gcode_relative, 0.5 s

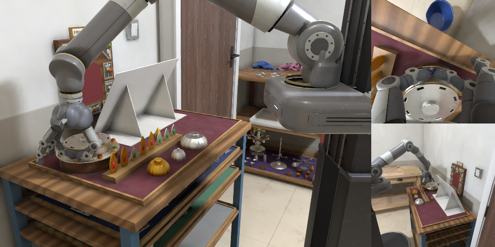R 725 2 66, 6 -1 -100, 99 -10 6, 8, tips 0 -19 158, 30 95 176, 0 12 161, -30 94 177. Base. Camera 380 871 486, 2 -94 -34, -100 -2 0

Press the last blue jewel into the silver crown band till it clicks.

G91 G1 X0.4 Y0.2 Z-8.5 A0.0 B0.0 C0.0 S0.0
